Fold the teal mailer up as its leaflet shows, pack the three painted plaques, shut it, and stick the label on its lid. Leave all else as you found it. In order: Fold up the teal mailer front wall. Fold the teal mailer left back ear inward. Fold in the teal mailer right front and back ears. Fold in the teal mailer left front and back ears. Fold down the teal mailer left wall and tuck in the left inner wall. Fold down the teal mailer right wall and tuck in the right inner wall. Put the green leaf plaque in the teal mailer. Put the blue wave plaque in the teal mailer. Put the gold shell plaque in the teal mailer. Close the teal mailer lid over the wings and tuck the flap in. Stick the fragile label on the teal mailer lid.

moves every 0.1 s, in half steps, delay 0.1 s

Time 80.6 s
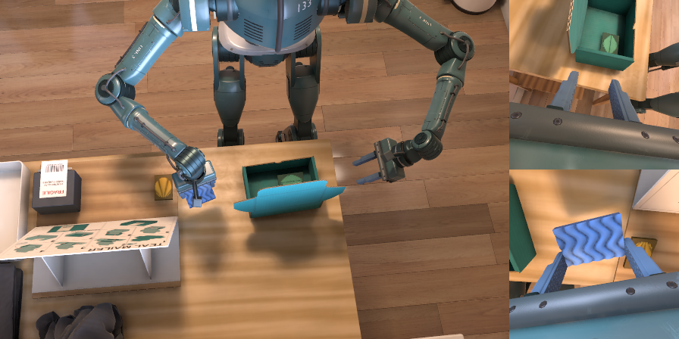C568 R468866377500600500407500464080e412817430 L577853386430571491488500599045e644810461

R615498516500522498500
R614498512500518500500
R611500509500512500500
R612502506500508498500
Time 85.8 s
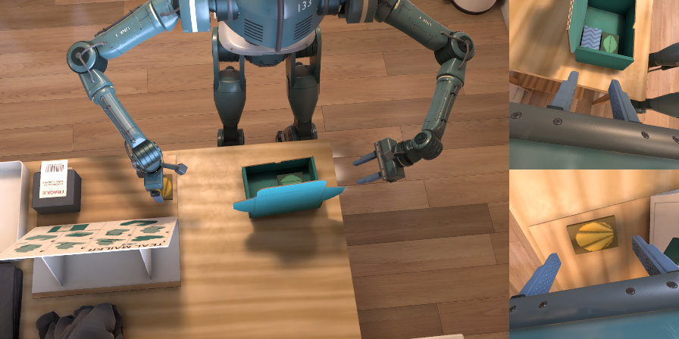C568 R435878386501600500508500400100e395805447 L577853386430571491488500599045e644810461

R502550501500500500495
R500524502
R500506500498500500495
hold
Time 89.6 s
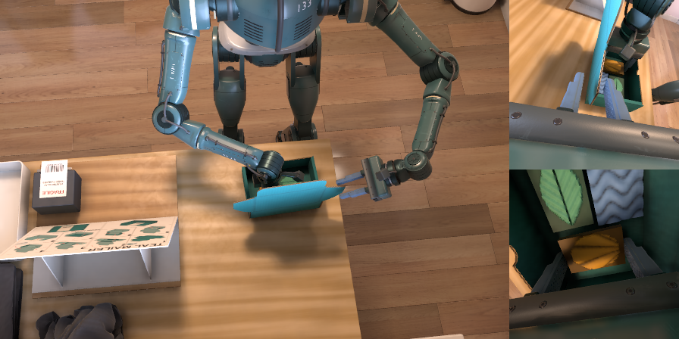C568 R516887383500600500516500401080e449827416 L560847371414550487484498599030e634818450

R500506500500500500510 L442524499
R500500500500500500509 L469512501e490504494
Le500496498
hold
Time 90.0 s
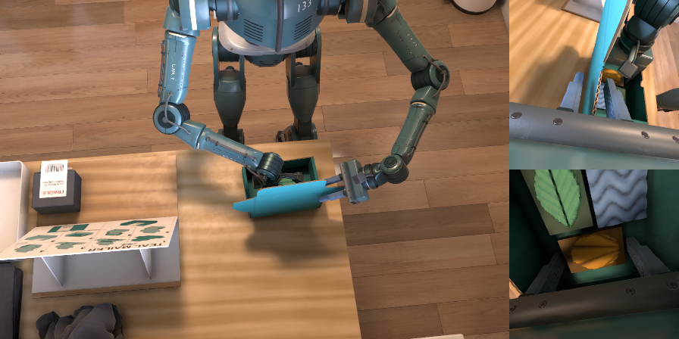C568 R516889383500600500516500401089e449828417 L549851370415550487484499599030e629822446

R500492502
R500454500
R494412499500500500495
R471400501
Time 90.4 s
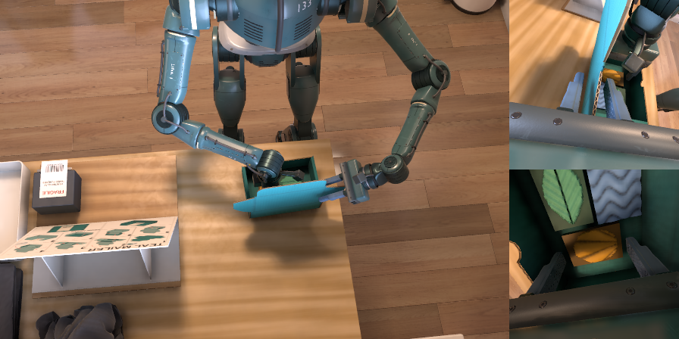C568 R516882383500600500516500401085e449827416 L549851370415550487484499599030e629821446

R447412502501498498495
R423434504504498481500
R411456505507500461495 L500500500500500500470
R408468501511500444500 L498500500
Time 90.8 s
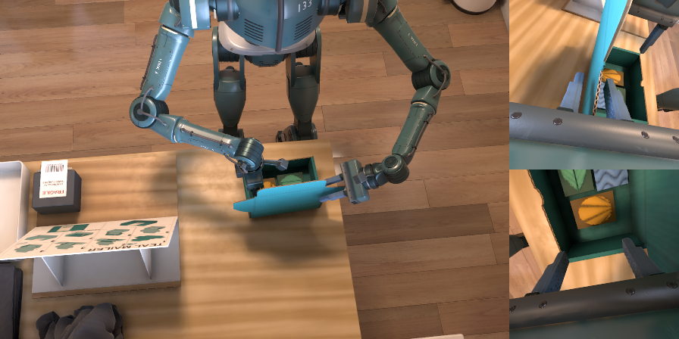C568 R503864384511599501516499401075e435821417 L549851370415550487484499599030e629821446

R414470492513500433495e379488588
R428470474509506432500
R445470451508512437495
R458470426508516437500
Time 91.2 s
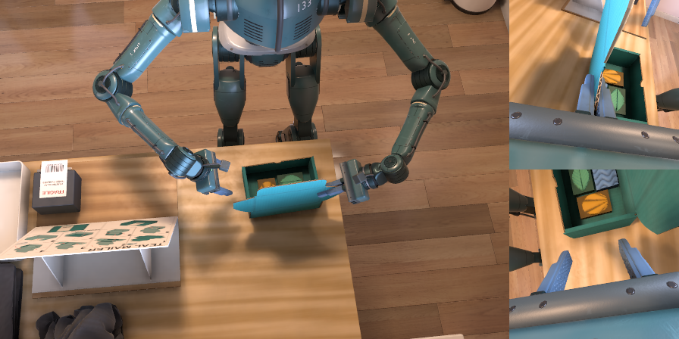C568 R485857380557582507513499401065e410819434 L549851370415550487484499599003e629821446

R466472416504520439495
R479484445501514463500
R494496483501506487495
hold
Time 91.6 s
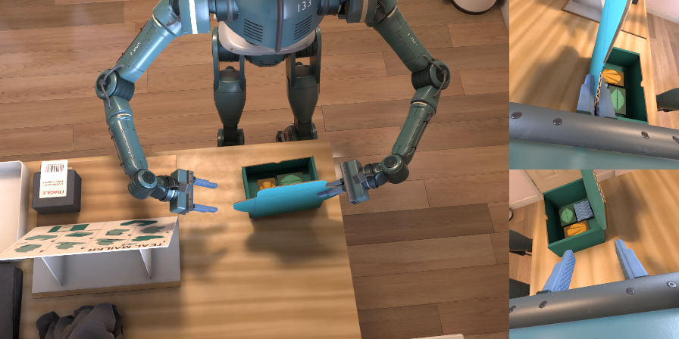C568 R479853366582557501502500400055e410823437 L549851370415550487484499599003e629821446

R502502501500500500495
hold
R502500500500498500495
hold
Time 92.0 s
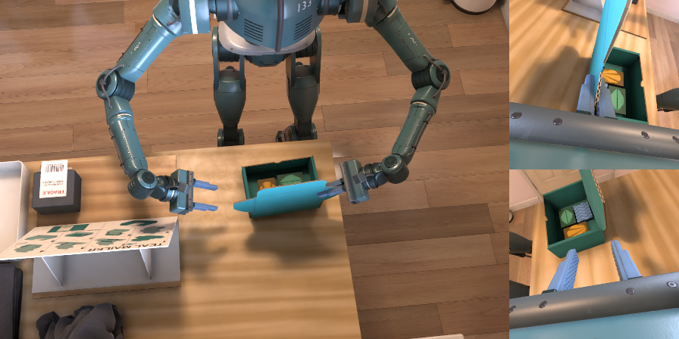C568 R479853366582557501502500400045e410823437 L549851370415550487484499599003e629821446

R500500500500500502495
hold
R500500500500500500495
hold
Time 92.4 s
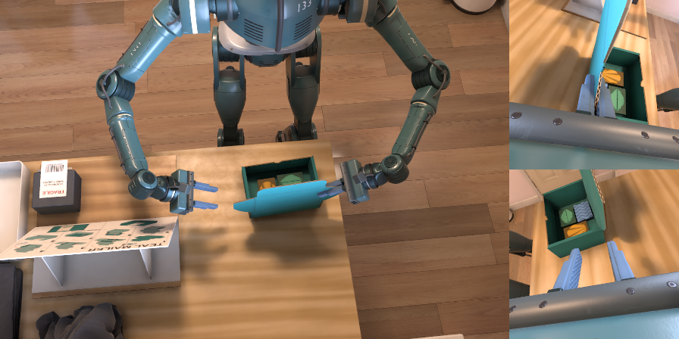C568 R479853366582557501502500400034e410823437 L549851370415550487484499599002e629821446

R500500500500500500495
hold
R501500496500502498497
R506498466501522494500
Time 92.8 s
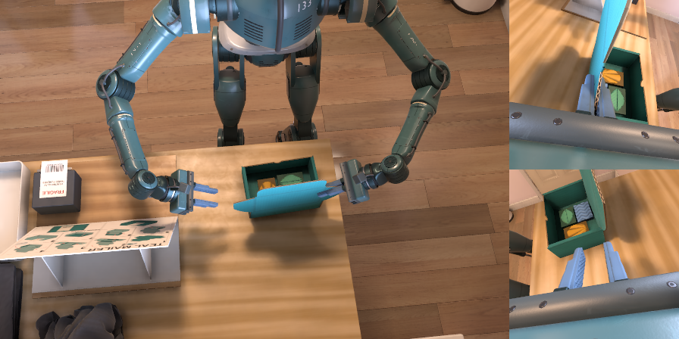C568 R479853366582557501502500400025e410823437 L549851370415550487484499599002e629821446

R515498433502544489500
R525498432502544489500
R531498449500530492500
R545498473
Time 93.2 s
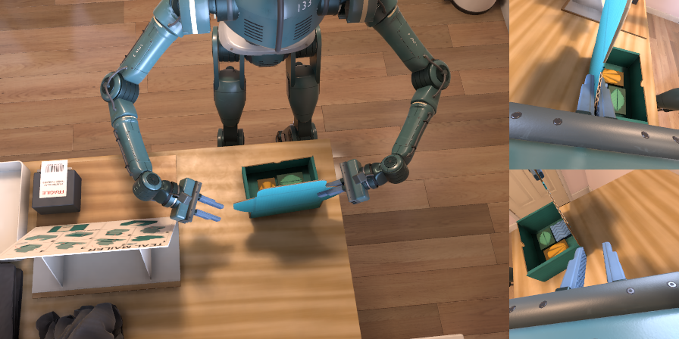C568 R483852354583551480476501403025e413825437 L549851370415550487484499599002e629821446

R552500496500498498510
R537500524500486500500e506500492
R515500546500478500522e492496502
R513498544500474500500
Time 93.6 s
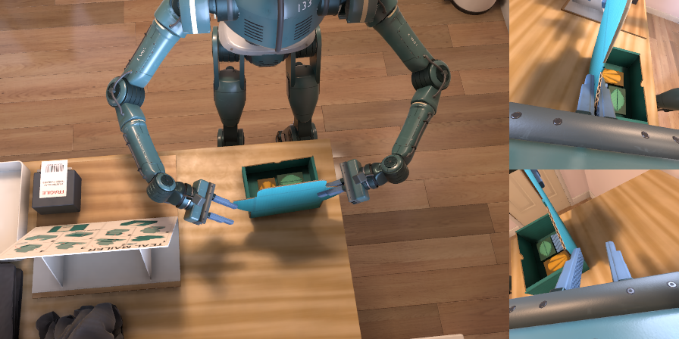C568 R491852355585551483479501402038e416827434 L549851371415550487485499599003e629821446

R526498533500472500518
R540498521500472500500
R547500516502472500514
R547500509500476498500
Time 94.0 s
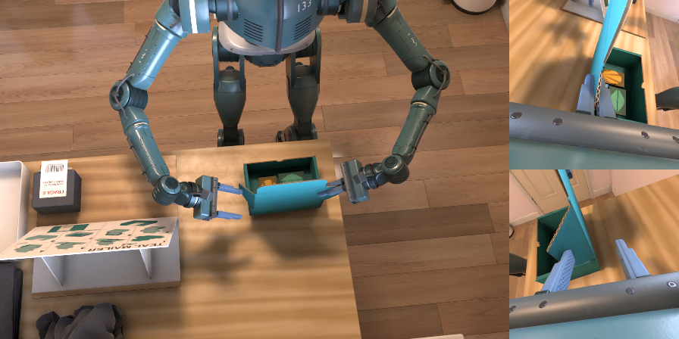C568 R497852362586551501500501400064e419827431 L549851371414550488485499599003e629821446

R545500508500480498460
R545496506500486500460
R544492504500490500460
R540490505500494500460
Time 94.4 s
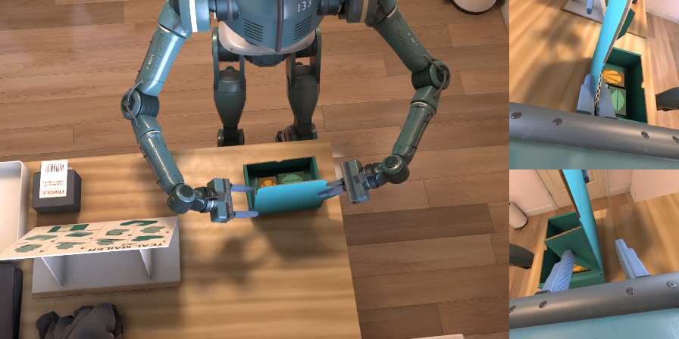C568 R507851364585550513514501401056e427827425 L549851371415550487485499599003e629821446

R536490504500500500460
R527492502500502500460
R518494500500500500467
R510496500
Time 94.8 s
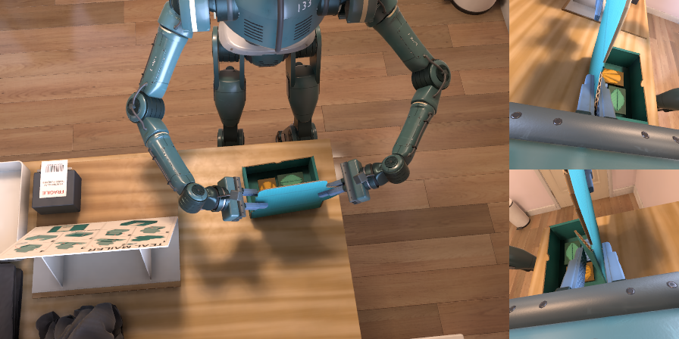C568 R513850364585551514516501401020e431827423 L549851370415550487484499599003e629821446

R504498499 L496500501500500500513
hold
L500500500
hold
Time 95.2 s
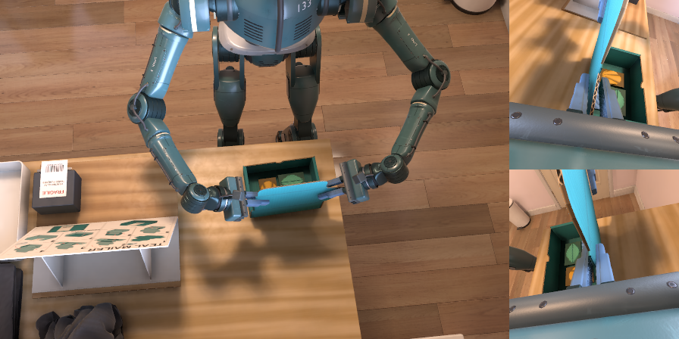C568 R514849364585551515516501401007e432827422 L549851370415550487484499599016e629821446

L504500501500500500509
L528500504
L557500507
L574502515
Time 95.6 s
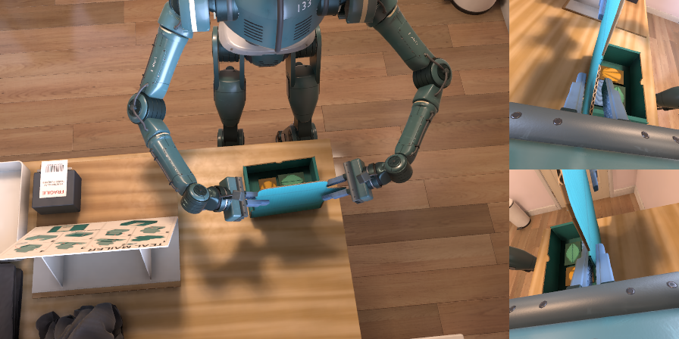C568 R514849364585551515516502401007e432827422 L553851371415550487484499599025e630821447

L572502526498500500500
L539504542
L500504553e529488543
L475504551e520492532
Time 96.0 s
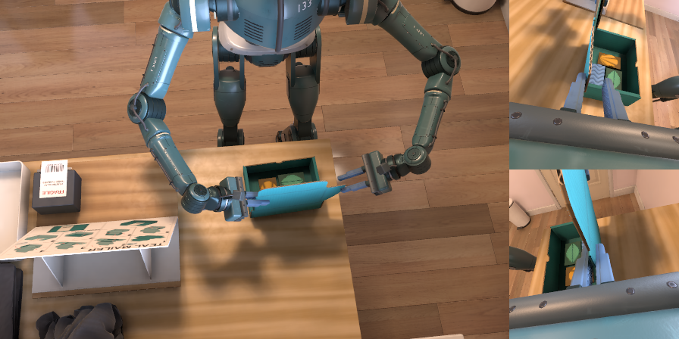C568 R514849364585551515517501401007e432827422 L564852378415550486483500599025e637819456

L462504540500502500500e510498518
R500498500498504499500 L453506528
R499498504493504497500 L451504520
R498500511485504495500 L454506515
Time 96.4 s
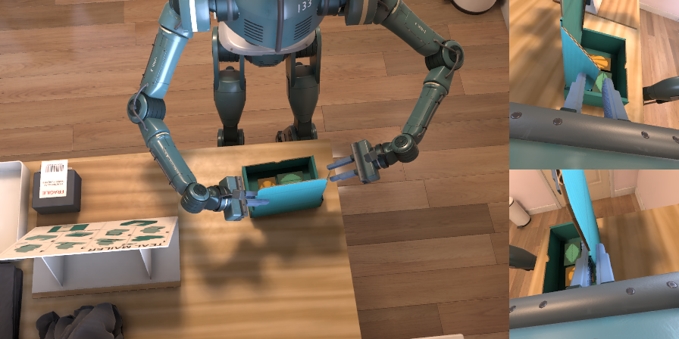C568 R514849365585551515517500401007e432827422 L556853386414550486484500599025e639818460

R498502519474504494500e467512533 L462512513
R497506531461502493500 L474520521
R496510542449500492500 L487528530
R497516546444500491500 L493534532
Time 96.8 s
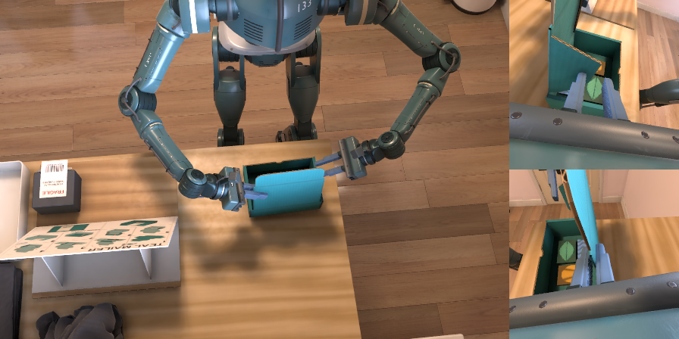C568 R513850370587549502515476404007e425830429 L549856390414550486484500599024e638820460

R496520542446500490500 L496538528500500498500
R495524538449500492500 L497538521
R496528534451500491500 L496538517
R497528530455500492500 L497536513
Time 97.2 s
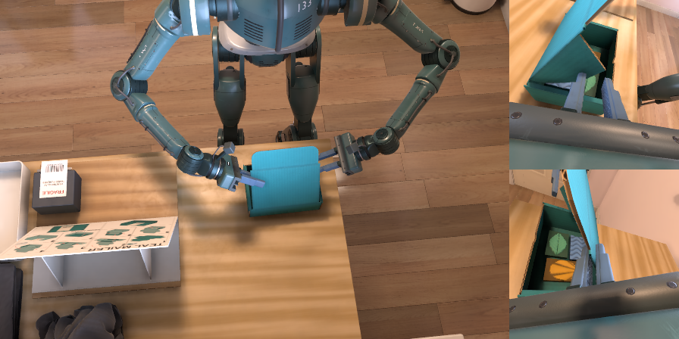C568 R512854379590540483512438422007e416836445 L549864396415550486484500599024e639822465

R497528523462500495500 L498534509
R499518513477500497500 L499520502
R499510504e498502509
R500504502500500500500e496498499
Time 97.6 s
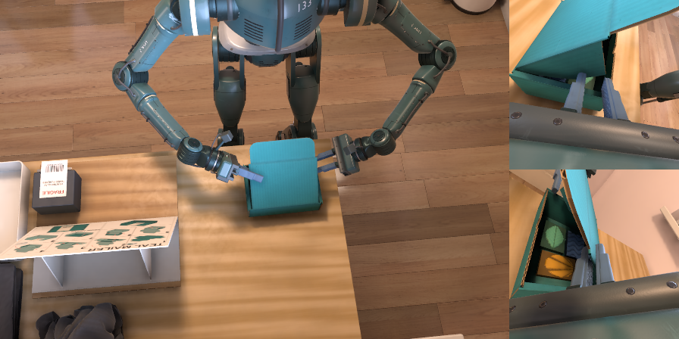C568 R511859383591531474510421440007e415841457 L548870398415550486484500599024e637825466

Re498500499
hold
L502496501500500500515
L528468504502500491500
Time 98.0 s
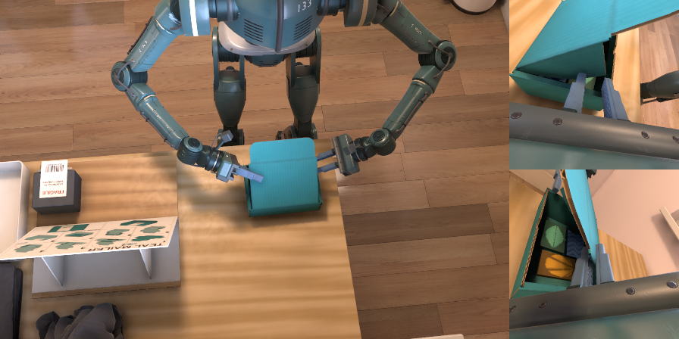C568 R511859383591531474510421440007e415841457 L548870398415550486484500599024e638825466

L553432508502500481529e543430508
L544408510495500468500
L515400511486498456500
L487404507479496447500
